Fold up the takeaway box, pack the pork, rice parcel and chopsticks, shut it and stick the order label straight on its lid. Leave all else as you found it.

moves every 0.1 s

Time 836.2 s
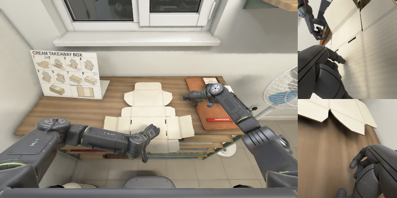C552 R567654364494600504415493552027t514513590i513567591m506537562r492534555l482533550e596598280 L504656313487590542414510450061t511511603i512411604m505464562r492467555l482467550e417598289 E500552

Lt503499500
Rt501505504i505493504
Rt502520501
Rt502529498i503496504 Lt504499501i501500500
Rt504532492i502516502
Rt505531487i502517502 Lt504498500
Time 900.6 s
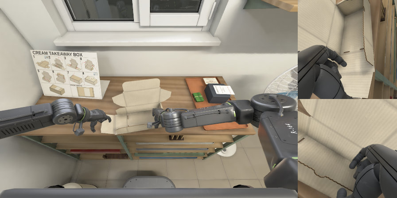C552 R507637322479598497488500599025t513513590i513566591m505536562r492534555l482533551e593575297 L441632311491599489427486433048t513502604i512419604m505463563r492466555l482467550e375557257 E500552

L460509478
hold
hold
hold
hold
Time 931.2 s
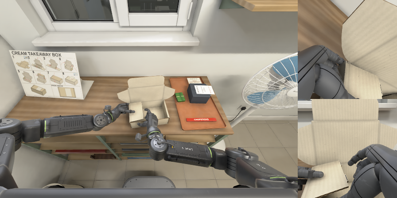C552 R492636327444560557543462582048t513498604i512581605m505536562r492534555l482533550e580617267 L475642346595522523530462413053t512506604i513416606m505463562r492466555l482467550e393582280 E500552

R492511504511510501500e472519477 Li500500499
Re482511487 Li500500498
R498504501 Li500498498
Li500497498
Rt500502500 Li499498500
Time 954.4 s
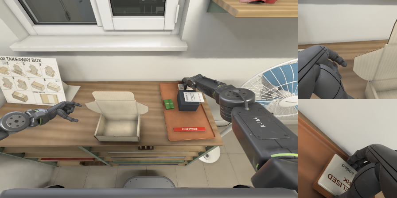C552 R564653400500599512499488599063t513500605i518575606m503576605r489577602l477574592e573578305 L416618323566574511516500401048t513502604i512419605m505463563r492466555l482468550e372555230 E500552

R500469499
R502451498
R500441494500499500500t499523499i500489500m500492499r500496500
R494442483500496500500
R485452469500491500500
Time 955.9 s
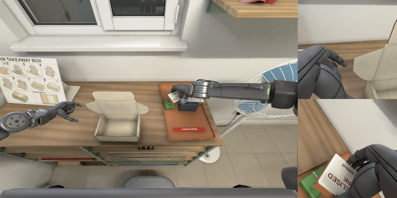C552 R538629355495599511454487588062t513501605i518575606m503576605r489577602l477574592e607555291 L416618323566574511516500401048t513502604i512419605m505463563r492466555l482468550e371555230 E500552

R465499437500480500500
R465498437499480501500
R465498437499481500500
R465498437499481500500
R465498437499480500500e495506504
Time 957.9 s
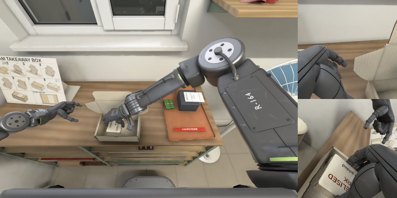C552 R458630313489599499401489507062t512501605i518575606m503576605r490577602l477574592e544542311 L416618323566574511516500401048t513502604i512419605m505463563r492466555l482468550e372555230 E500552

R475513511
hold
hold
R500499501501500501500
hold
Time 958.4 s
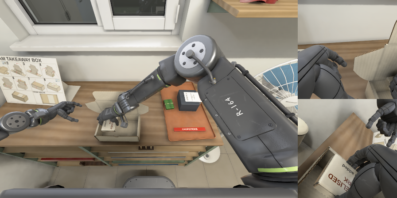C552 R451633316488599500401488502062t512501605i517575606m503576605r489577602l477574592e531540309 L417618323566574511516500401048t513502604i512419605m505463563r492466555l482468550e372555230 E500552

hold
R501515499
R501531499
R501543499
R501545499
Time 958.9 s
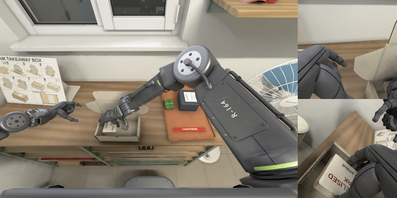C552 R451641316488599500401488502062t512501605i517575606m503576605r489576602l477574592e532548310 L417618323566574511516500401048t513502604i512419605m505463563r492466555l482468550e372555230 E500552

R501540498
R501531498
R501519498
hold
hold
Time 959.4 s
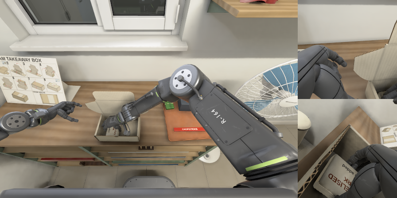C552 R451653316488599500401488502062t512501605i517575606m503576605r489576602l477574592e531559309 L417618323566574511516500401048t513502604i512419605m505463563r492466555l482468550e372555230 E500552

hold
hold
Rt500517500i500492500m501494500r500497500
Rt500506500i500497500m500498500r500499500
Rt500499500i500501500m500501500r500501500
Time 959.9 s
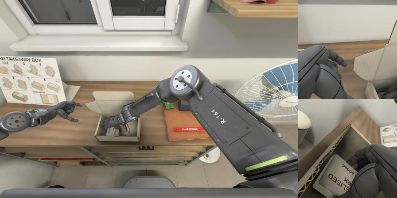C552 R451653316488599500401488502064t513499605i517575606m503576605r489577602l477574592e531560309 L417618323566574511516500401048t513502604i512419605m505463563r492466555l482468550e372555230 E500552

Rt500499500i500502500m500501500r500502500
Rt500499500i500502500m500502500r500502500l500501500
Rt500499501i500502500m500503500r500503500l500502500
Rt500497500i500504500m500504500r500504500l500504499
Ri500503500l500504499
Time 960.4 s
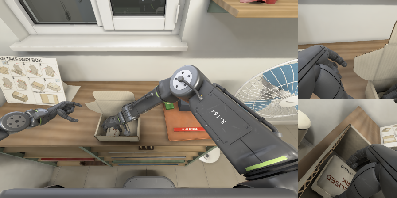C552 R451653316488599500401488502072t512496605i517580606m503580605r489581602l476577591e531560309 L417618323566574511516500401048t513502604i512419605m505463563r492466555l482468550e372555230 E500552

Rt500499500i500503500m500503500r500503500l500504499
Ri500502500m500504500r500503500l500506497
Ri500502500m500503500l500506497
Ri500502500
R501497499l500501500
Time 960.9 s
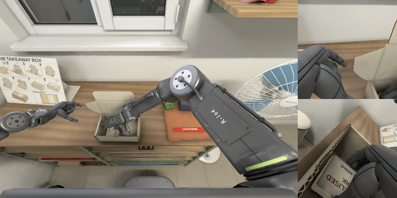C552 R451653316488599500401488502077t512495605i517584606m503584605r489584602l476584588e531560309 L417618323566574511516500401048t513502604i512419605m505463563r492466555l482468550e372555230 E500552

R501486499
R501472499t500499500l501500500
R502456499l500501500
R502446497
R501444486
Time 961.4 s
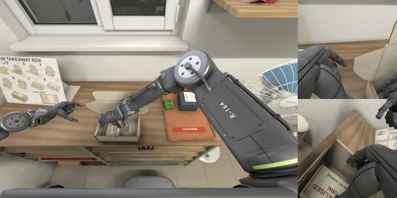C552 R451639316488599501401488502078t512494605i517584606m503584605r489584602l476585588e533550310 L417618323566574511516500401048t513502604i512419605m505463563r492466555l482468550e372555230 E500552

R501448476
R501463477
hold
hold
hold
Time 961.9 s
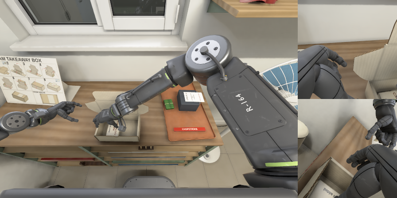C552 R451628310488599501401488502078t512494605i517584606m503584605r489584602l476585587e538541311 L416618323566574511516500401048t513502604i512419605m505463563r492466555l482468550e372555230 E500552

R501499497
hold
hold
hold
R502500499 L502499499
R503500500 L503499500 B499501500
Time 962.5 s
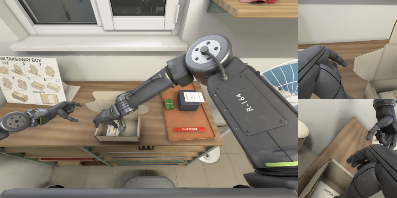C552 R451628310488599500401488502078t512494605i517584606m503584605r489584602l476585587e538541311 L416618323566574511516500401048t513502604i512419605m505463563r492466555l482468550e372555230 E500552

R504500501 L504499501 B498503500
R505499501 L506499502 B497504500
R506499502 L507499502 B497505500
R508499503 L509499503 B497506500
R510500505 L510499504 B496507500
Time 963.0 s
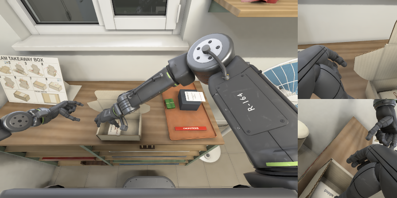C552 R453628311488599500401488502078t512494605i517584606m503584605r489584602l476585587e539540311 L418618324566574511516500401048t513502604i512419605m505463563r492466555l482468550e372555232 E500552

R511500506 L511499506 B495508500
R512499506 L512499506 B494509500
R514499506 L513499507 B494510500
R515499507 L515499507 B494510500
R516500508 L517499509 B493511500
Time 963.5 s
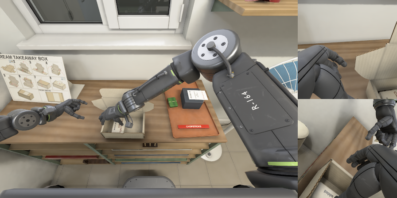C552 R457628314488599500401488502078t512494605i517584606m503584605r489584602l476585587e542538311 L423618327566574511516500401048t513502604i512419605m505463563r492466555l482468550e372555236 E500552

R517500509 L518499509 B492512500
R517499508 L518499509 B492512500
R518499508 L518499509 B492513500
R519499510 L519499510 B492514500
R520500511 L520499511 B491514500
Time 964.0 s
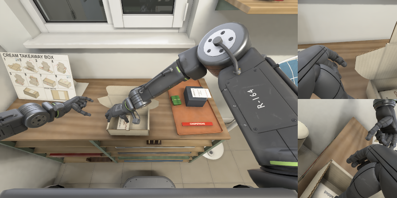C552 R464628318488599500401488502078t512494605i517584606m503584605r489584602l476585587e544535310 L429618331566574511516500401048t513502604i512419605m505463563r492466555l482468550e372555243 E500552

R520500511 L520499511 B491514500
R521499510 L521499511 B491514500
R521499510 L521498511 B491514500
R520500511 L521499511 B491514500
R520500511 L521499511 B491514500
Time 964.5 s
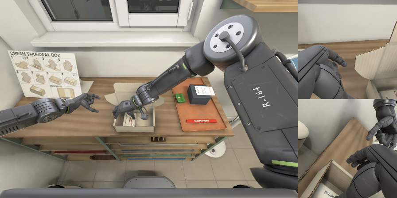C552 R471628323488599500401488502078t512494605i517584606m503584605r489584602l476585587e547532310 L437618336566574511516500401048t513502604i512419605m505463563r492466555l482468550e373556251 E500552

R520499511 L520499511 B491514500
R520499511 L520499511 B491514500
R520499510 L520499511 B491514501
R520500510e510499500 L520499510 B492514501
R519499510e513502501 L518499510 B492513500
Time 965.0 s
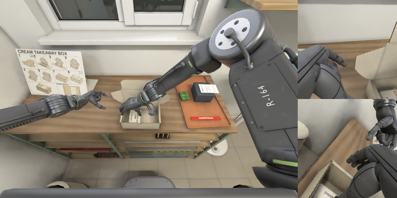C552 R479628328488599500401488502078t512494605i517584606m503584605r489584602l476585587e549529309 L445618340566574511516500401048t513502604i512419605m505463563r492466555l482468550e375558259 E500552

R518500510e514502501 L518499510 B492512500
R517499509e514503501 L517499509 B493511500
R516499508e513503501 L517499508 B494511500
R515500508e512504501 L515499508 B494510500
R514500507e510504501 L514499508 B494509500
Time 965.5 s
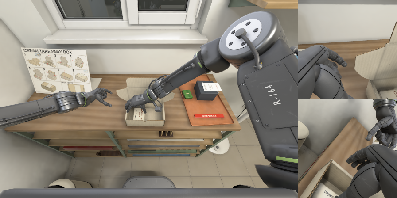C552 R485628331488599500401488502078t512494605i517584606m503584605r489584602l476585587e555531310 L451618344566574511516500401048t513502604i512419605m505463563r492466555l482468550e378560265 E500552

R513500506e510502500 L513499506 B494509500
R512499505e508502500 L512499505 B495508500
R510499504e506502500 L510499504 B496506500
R509499504e505501500 L509499504 B497505500
R508500504e504501500 L508499504 B497505500
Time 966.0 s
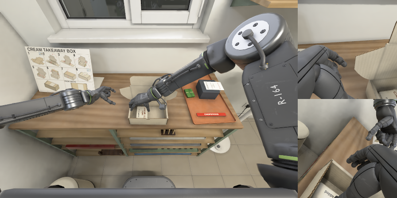C552 R489627334488599500401488502078t512494605i517584606m503584605r489584602l476585587e559531310 L455618347566574511516500401048t513502604i512419605m505463563r492466555l482468550e380561269 E500552

R506500503e503501500 L507499503 B498504500
R504500501
hold
R503499500
hold
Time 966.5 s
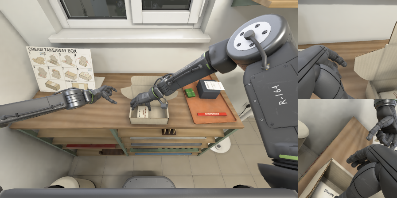C552 R491628335488599500401488502078t512494605i517584606m503584605r489584602l476585587e560532310 L456618348566574511516500401048t513502604i512419605m505463563r492466555l482468550e380561270 E500552

hold
hold
hold
hold
hold
Re504505501
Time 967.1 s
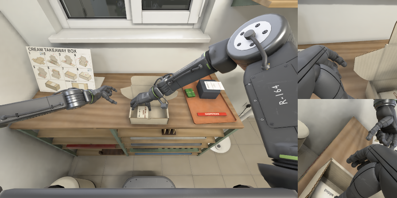C552 R491628335488599500401488502078t512494605i517584606m503584605r489584602l476585587e560531310 L456618348566574511516500401048t513502604i512419605m505463563r492466555l482468550e380561270 E500552

Re511509501
Re518514501
Re520517501
Re519518501
Re518517500
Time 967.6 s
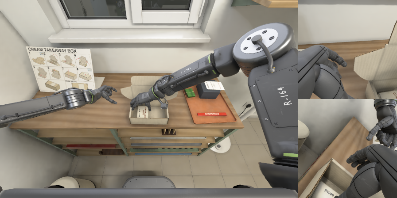C552 R491628335488599500401488502078t512494605i517584606m503584605r489584602l476585587e566536310 L456618348566574511516500401048t513502604i512419605m505463563r492466555l482468550e380561270 E500552

Re517519500
Re518520499
Re518524499
R501500499e519527498
Re520530497
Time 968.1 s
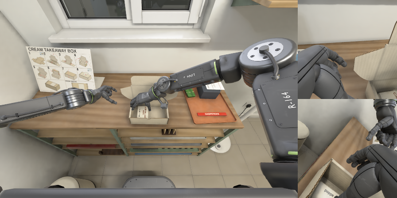C552 R491628335488599500401488502078t512494605i517584606m503584605r489584602l476585587e573544310 L456618348566574511516500401048t513502604i512419605m505463563r492466555l482468550e380561270 E500552

Re521535495 Le501500502
R501499499e522540493
Re520548491
R506500500500502500500t500496499i500504499m500504500r500504500l500502499e521548488
R525501499500508500500t500491496i500509496m500510498r500510498l500507495e532530483
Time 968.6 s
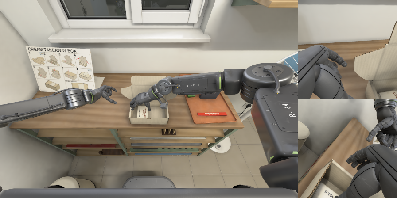C552 R490627334488599500401488502080t512493604i517585605m503585605r489585602l476585587e581559307 L456618348566574511516500401048t513502604i512419605m505463563r492466555l482468550e380561270 E500552

R546502497500514499500e543510478
R560501495500518499500l500505496e551494473
R566501493499520499500l500502499e551487470
R567501493499521499500e550486466
R567501493498521498500l500502498
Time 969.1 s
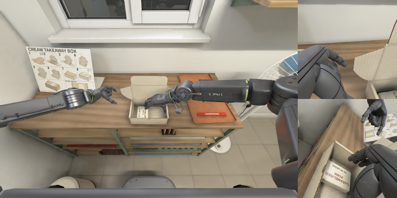C552 R512628333489599502404489525081t512486601i517590604m503594603r489594600l477590584e600559297 L456618348566574511516500401048t513502604i512419605m505463563r492466555l482468550e380561270 E500552

R564501492498520499500l499502498e547509454
R562502493498520499500e545537442
R563502495498521498500l499503498e540553433
R567503499499522497500e530555432
R566503507499523497500e518552438
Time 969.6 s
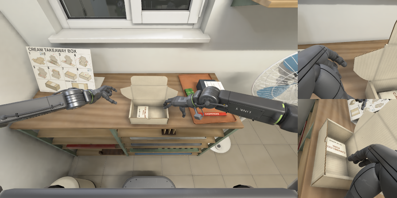C552 R536629332491600502414491551081t512485601i517590604m503594603r489594600l476592583e617571274 L456618348566574511516500401048t513502604i512419605m505463563r492466555l482468550e380561270 E500552

R562503516499523497500l500501499e505551450
R554503527499523497500e490555466
R547503536498524497500e476558482
R539504546498525497500l500502498e464557499
R532504553498525498500l499503498e455552514
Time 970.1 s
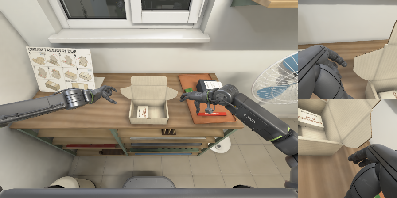C552 R557629343495600503434495575081t512485601i517590604m503594603r489594600l477591584e614591262 L456618348566574511516500401048t513502604i512419605m505463563r492466555l482468550e380561270 E500552

R527504558498525498500e450543527
R523503561499524498500e447532536
R521503562499524498500l501500500e447521542
R520503563499523498500l500499500e447510546
R519504563499523498500e448500548
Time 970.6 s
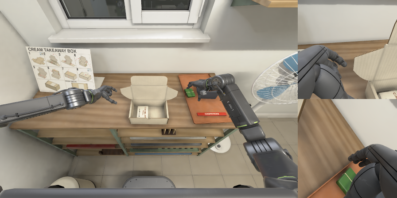C552 R568631367498600501462498593081t512485601i517591604m503594603r489594600l477592583e595603275 L456618348566574511516500401048t513502604i512419605m505463563r492466555l482468550e380561270 E500552

R518506561499522498500e450491549
R512518548499517498500l500503498e459490539
R506530532500511498500e469493526
R501528517
R499518507501503499500l499500500
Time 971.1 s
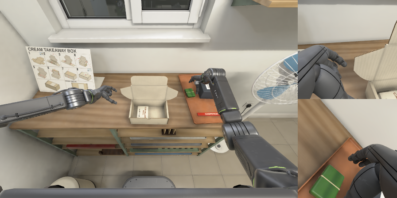C552 R574638385499600499483501599081t512485601i517591603m503594603r489594600l476593582e580601288 L456618348566574511516500401048t513502604i512419605m505463563r492466555l482468550e380561270 E500552

Rl500499501
hold
hold
Ri501503498
hold
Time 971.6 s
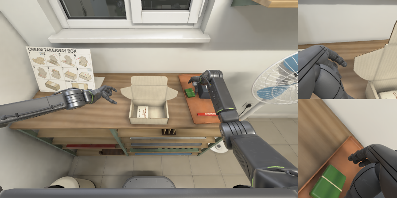C552 R573640386500600500485500599081t512485601i518591603m503594603r489594600l476592583e579601288 L456618348566574511516500401048t513502604i512419605m505463563r492466555l482468550e380561270 E500552

hold
Ri500503498
R499499499i500503498
Ri500503498
Ri500503498
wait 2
R500499499
R497498500501498501500
R492496502503495502500
R484494504505491503500e501496503
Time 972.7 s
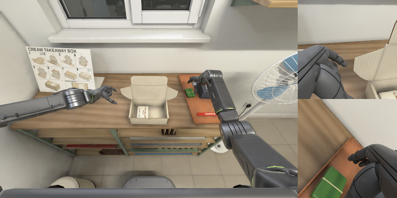C552 R572640386499600501483499598081t512485601i517590604m503594603r489594600l476592583e579601288 L456618348566574511516500401048t513502604i512419605m505463563r492466555l482468550e380561270 E500552

R477491507507488504500e502495504
R469487509509484506500e502493505
R462484510512481508500e502493506
R456480510514479509500e502492506
R453476510517478510500e502491507
